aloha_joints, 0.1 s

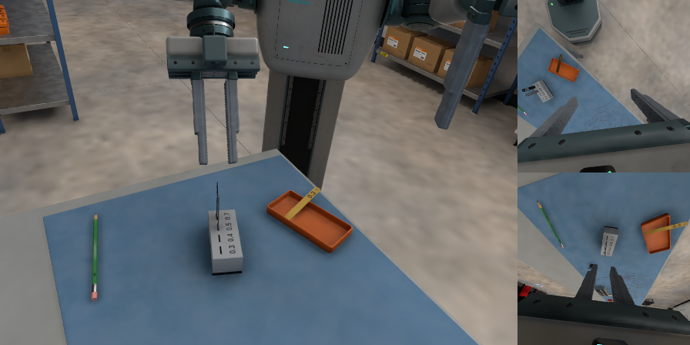R joints 105 42 -96 126 64 -72 72, 635 -124 155, 60 20 -77, -31 95 1, 30. L joints 120 32 -103 80 114 -98 47, 656 218 270, 0 0 -100, 0 100 0, 128. Torso joints 621. Camera 1092 -27 468, -81 -7 -59, -14 99 8
[2.098, 0.559, -1.791, 1.393, 1.994, -1.716, 0.816, 1.00, 1.827, 0.742, -1.671, 2.193, 1.117, -1.250, 1.251, 0.23, 0.621]

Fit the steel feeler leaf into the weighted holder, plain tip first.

[2.097, 0.558, -1.791, 1.391, 1.993, -1.716, 0.815, 1.00, 1.858, 0.752, -1.651, 2.206, 1.164, -1.272, 1.243, 0.23, 0.621]
